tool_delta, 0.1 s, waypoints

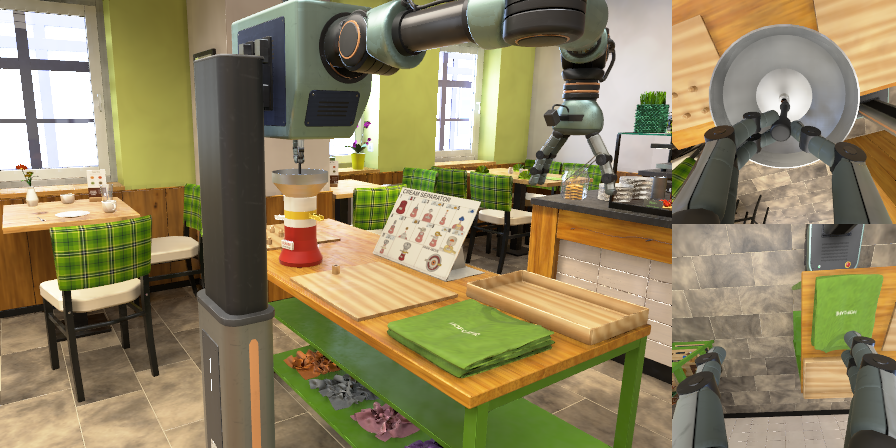R 438 122 949, 0 100 0, -53 0 85, 126, tips 0 -75 146, 12 74 147, -12 74 147. L -133 167 1906, 0 100 0, 19 0 -98, 10, tips 0 13 144, 12 -14 146, -12 -14 145. Base. Camera 562, 0 21 98, 100 0 0

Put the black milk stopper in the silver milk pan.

R499500500500500500500 L498500500504501499490t500476487i500522490m500519491 B500500500
